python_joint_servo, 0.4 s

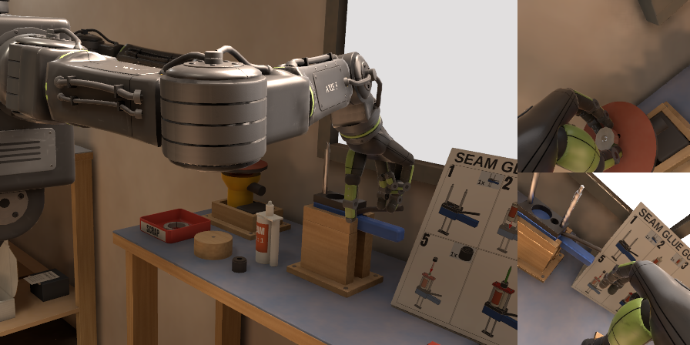R joints 84 86 -81 114 75 -58 26, 458 -388 205, 1 0 -100, 99 12 1, 70, tips 15 4 125, 24 89 125, 6 90 126, -10 40 66, -22 39 60. L joints 90 36 -96 92 55 -67 67, 598 152 163, 1 1 -100, -100 -4 -1, 24, tips 21 -27 124, 24 -66 125, 6 -66 125, -10 -42 56, -22 -42 51. Torso joints 432. Base. Camera -193 -981 465, 58 78 -24, 81 -59 4
right.servo_j([1.461, 1.493, -1.418, 1.984, 1.313, -1.009, 0.446])
right.gripper.move(0.070)
right.move_thumb(0.015, 0.004, 0.125)
right.move_index(0.024, 0.089, 0.125)
right.move_middle(0.006, 0.090, 0.126)
right.move_ring(-0.010, 0.040, 0.066)
right.move_little(-0.022, 0.039, 0.060)
left.servo_j([1.570, 0.634, -1.671, 1.605, 0.959, -1.166, 1.171])
left.gripper.move(0.024)
left.move_thumb(0.021, -0.027, 0.124)
left.move_index(0.024, -0.066, 0.125)
left.move_middle(0.006, -0.066, 0.125)
left.move_ring(-0.010, -0.042, 0.056)
left.move_little(-0.022, -0.042, 0.051)
torso.move(0.432)
base.move(0.000, 0.000, 0.000)

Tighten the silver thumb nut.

right.gripper.move(0.071)
right.move_index(0.024, 0.090, 0.125)
right.move_ring(-0.010, 0.041, 0.065)
right.move_little(-0.021, 0.039, 0.060)
left.servo_j([1.598, 0.643, -1.652, 1.612, 0.997, -1.184, 1.129])
left.gripper.move(0.073)
left.move_thumb(0.016, -0.001, 0.124)
left.move_index(0.023, -0.090, 0.125)
left.move_middle(0.006, -0.090, 0.125)
left.move_ring(-0.010, -0.040, 0.060)
left.move_little(-0.021, -0.040, 0.056)
